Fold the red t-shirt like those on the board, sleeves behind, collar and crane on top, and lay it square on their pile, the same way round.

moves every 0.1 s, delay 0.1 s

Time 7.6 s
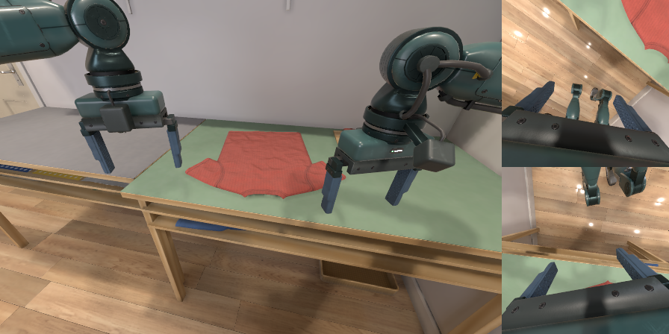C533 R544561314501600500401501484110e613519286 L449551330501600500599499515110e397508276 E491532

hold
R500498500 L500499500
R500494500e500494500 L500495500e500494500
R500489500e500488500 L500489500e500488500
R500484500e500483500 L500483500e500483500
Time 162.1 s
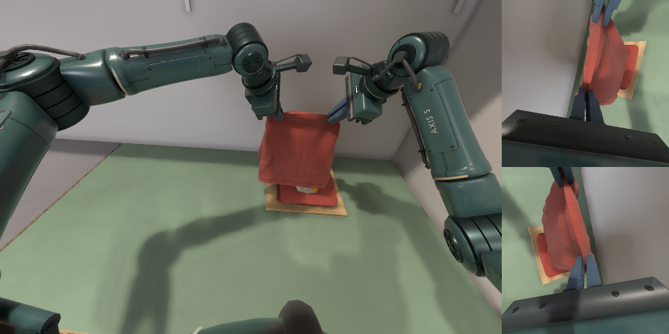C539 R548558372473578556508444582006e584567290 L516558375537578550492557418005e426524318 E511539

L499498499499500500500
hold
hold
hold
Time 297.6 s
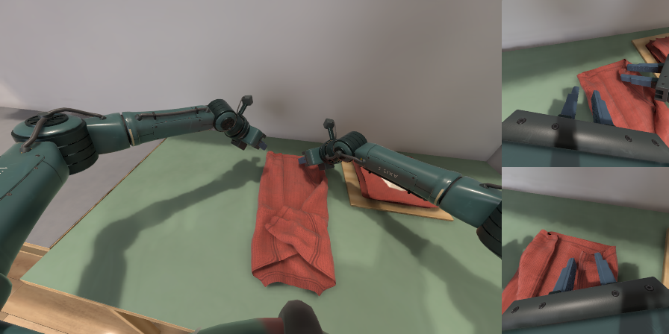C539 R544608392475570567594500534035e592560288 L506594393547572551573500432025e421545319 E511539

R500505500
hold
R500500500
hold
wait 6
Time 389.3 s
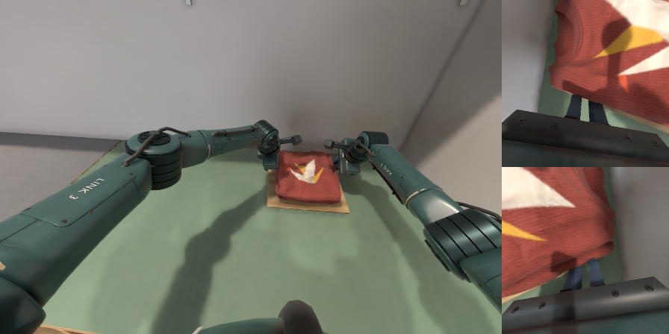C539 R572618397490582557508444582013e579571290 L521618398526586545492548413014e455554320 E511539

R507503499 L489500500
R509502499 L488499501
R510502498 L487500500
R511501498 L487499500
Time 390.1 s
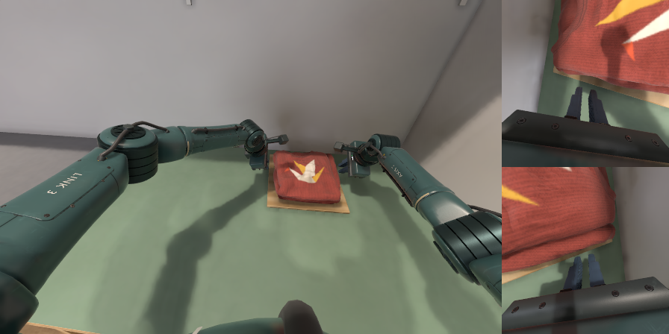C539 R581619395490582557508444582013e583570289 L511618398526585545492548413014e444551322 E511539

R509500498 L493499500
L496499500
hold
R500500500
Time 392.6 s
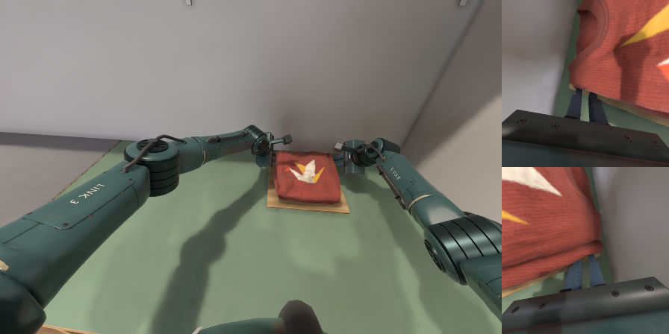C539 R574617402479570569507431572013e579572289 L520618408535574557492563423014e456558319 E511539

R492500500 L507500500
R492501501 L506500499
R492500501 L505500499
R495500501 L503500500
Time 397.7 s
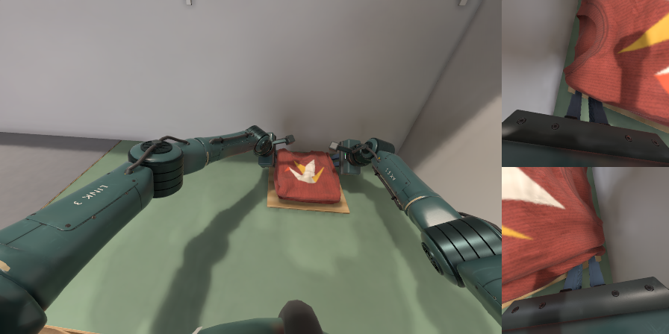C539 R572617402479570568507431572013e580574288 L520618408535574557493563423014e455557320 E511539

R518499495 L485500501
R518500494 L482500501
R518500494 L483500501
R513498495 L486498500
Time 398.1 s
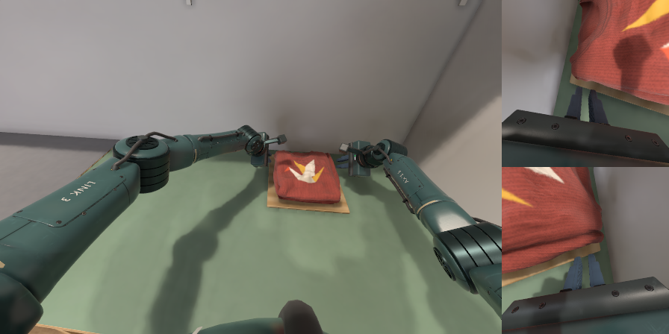C539 R580616399479570568507431572013e584574286 L513618409535574557493563423014e448556321 E511539

R507495496500501499500 L490496498
R502496498 L495496498
hold
L500500500
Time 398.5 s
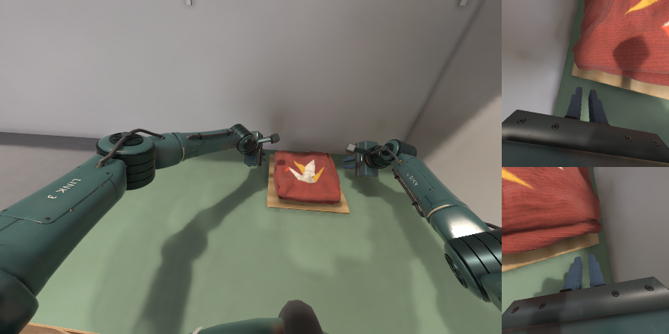C539 R583615398480570569507431572013e586575285 L510617408535574557493563423014e444555321 E511539

hold
hold
R503495498499501499540 L495496497500501500540
R505490495499501499540 L490491494500501500540
R505485491499501498540 L487487491500500500540
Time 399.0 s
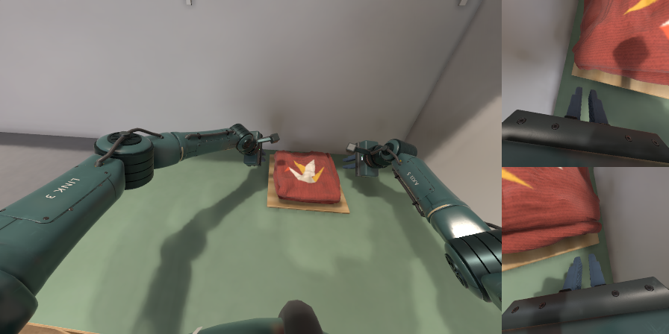C539 R584614397481571568507432573023e588575284 L508615407536574557492563423020e440553321 E511539

R503484489499502498540 L488485488500500500540
R502483488499502498540 L488482487500500500540e476481499
R501481486499502498500 L487481484500500500535e475481498
R500478484499502498500 L488478482
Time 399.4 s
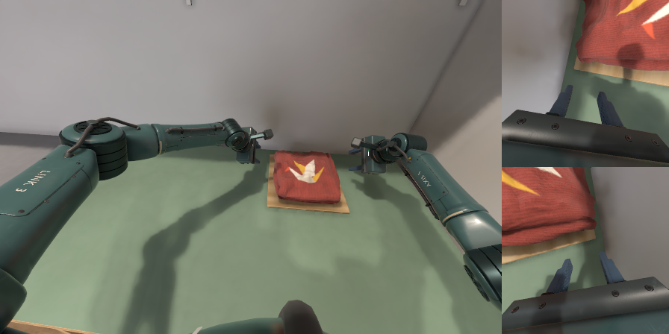C539 R585607392485572568507432573059e594577279 L503608402536574557492563423056e429546321 E511539

R498477483498502498500 L488477480
R496476482498502498500 L489476479
R496476482499502498500e509501492 L490477477500500500500
R496477481499502498500e508501493 L492478477
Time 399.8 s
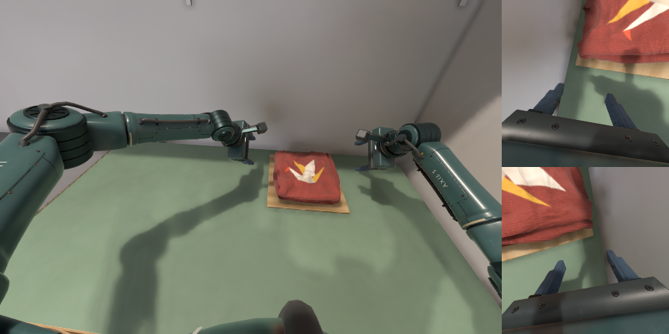C539 R584596384490574567507434575077e600577275 L498598393536574557493563423077e417540318 E511539

R495477481499502498500 L493479477
R495479481499502498500 L493481478500500500500
R494481482499502498500 L494483478501500500500
R494483484498501498500 L496486480
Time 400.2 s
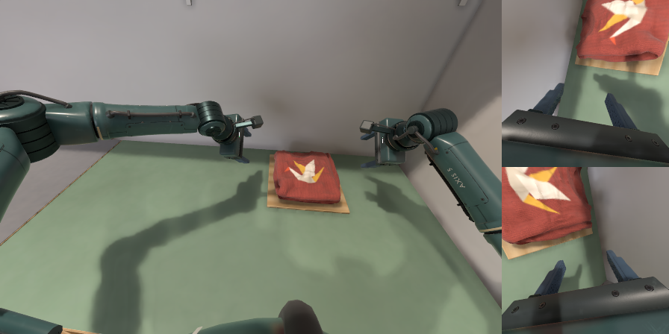C539 R582587376494575566507434575077e603576272 L494589383536573558493564424077e409536314 E511539

R494485486498501498500 L497488482
R496488488 L498491484
R497490490500501499500 L498494487e494494496
R498494494 L499497493
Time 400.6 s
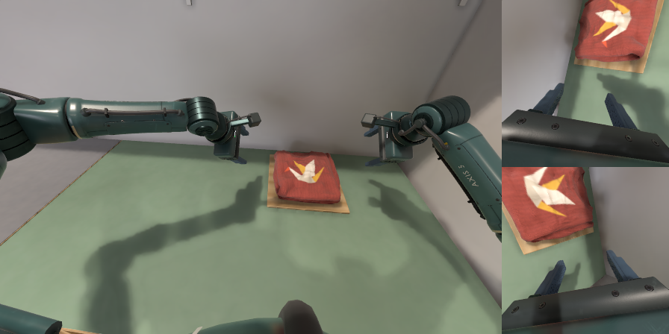C539 R580581370497576565507435576077e605575272 L493584376536573558493564424077e405533312 E511539

hold
hold
hold
hold
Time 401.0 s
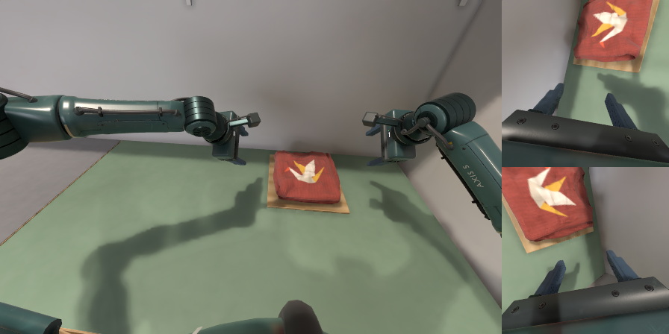C539 R580580369498576565507435576077e605575271 L493584375535573558493564424077e405533312 E511539

hold
R500500500
hold
hold
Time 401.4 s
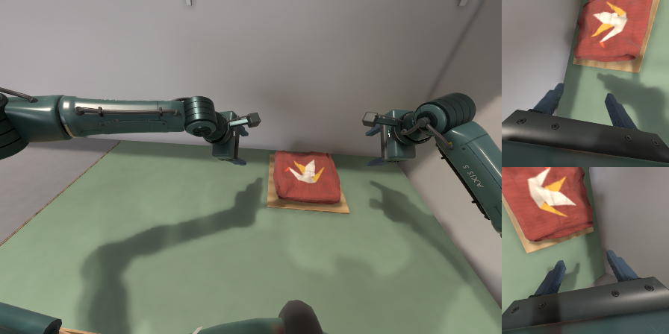C539 R579580369498576565507435576077e605575271 L493584375536573558493564424077e405533312 E511539

hold
hold
hold
hold
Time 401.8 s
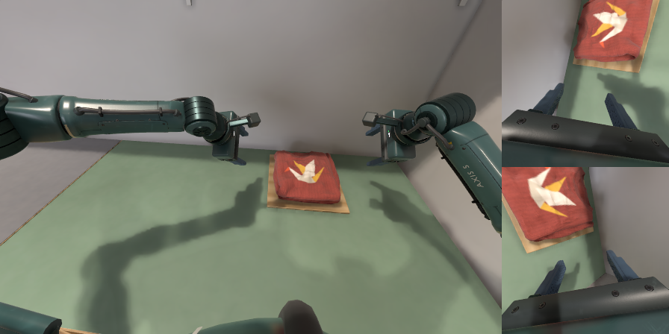C539 R579580369498576565507435576077e605575271 L493584375536573558493564424077e405533312 E511539

done
